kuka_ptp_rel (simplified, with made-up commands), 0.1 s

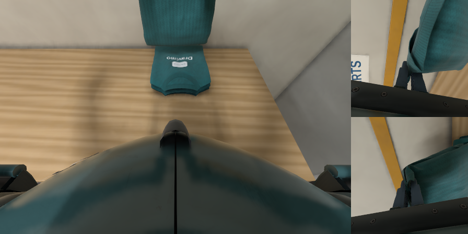R joints 109 28 -92 87 45 -65 -20, 678 -112 1195, 93 1 -37, -37 0 -93, 8. L joints 109 27 -91 86 45 -66 -22, 678 106 1207, 93 -1 -37, -37 0 -93, 8. Torso joints 362. Base. Head 0 57. Camera 99 0 1276, 54 0 -84, 0 -100 0

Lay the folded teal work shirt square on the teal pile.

R: PTP_REL {A1 -0.17, A2 -0.05, A3 -0.05, A4 -0.32, A5 -0.39, A6 0.40, A7 0.03}
R: GRIP(4.9)
L: PTP_REL {A1 -0.15, A2 -0.24, A3 -0.05, A4 -0.44, A5 -0.32, A6 0.32, A7 0.03}
L: GRIP(7.9)
